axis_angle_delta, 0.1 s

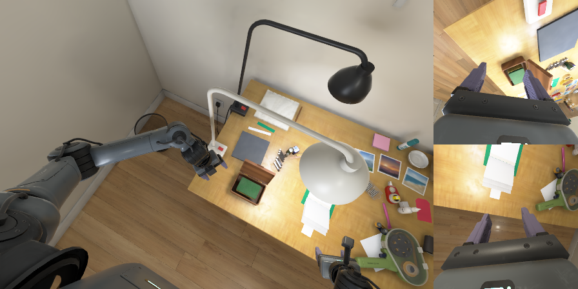R 303 -355 947, 36 -13 -92, 36 -89 27, 66. L 384 126 891, 8 -33 -94, 83 -50 25, 80. Base. Camera 209 26 1710, 32 17 -93, 47 -88 0

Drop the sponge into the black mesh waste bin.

right position: -0.9 0.3 -1.3; rotation: -0.03 -0.10 -0.99 6.5; gripper: 4.6
left position: 1.0 -4.9 -0.9; rotation: -0.13 0.48 0.87 13.3; gripper: 7.6
